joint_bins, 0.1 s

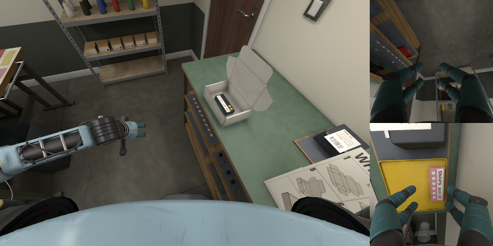R joints 69 104 -90 58 105 -73 26, 219 -757 983, 2 -4 -100, 29 -96 5, 56, tips 19 -36 130, 19 36 131, -19 36 131, -19 -36 131. L joints 34 69 -64 136 30 -72 -22, 413 216 930, 50 -2 -86, 4 100 0, 30, tips 18 23 131, 19 -23 131, -19 -23 131, -19 23 131. Torso joints 770. Base. Head 0 58. Camera 120 -1 1456, 53 0 -85, 0 -100 0

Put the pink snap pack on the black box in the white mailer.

126 122 119 119 139 134 122 129 128 128 128 128 128 128 128 128 128 128 128 128 128 128 128 128 128 128 128 68 128 128 128 128 128 128 128 128 128 128 128 128 128 128 128 128 128 128
